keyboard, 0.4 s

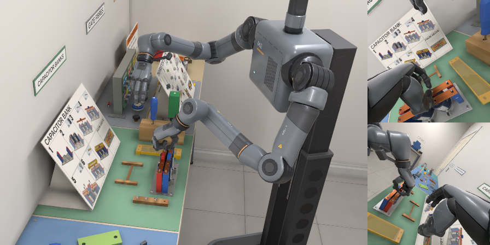R -109 812 1493, -4 98 -21, -18 -21 -96, 59, tips 17 9 124, 27 84 125, 6 84 125, -13 40 66. L -17 947 1343, 3 100 4, 100 -3 -2, 0, tips 18 -35 108, 25 -54 109, 6 -44 72, -13 -40 64. Base. Camera 1056, 3 52 85, 100 -6 0

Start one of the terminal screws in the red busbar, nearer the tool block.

L> a1 f4
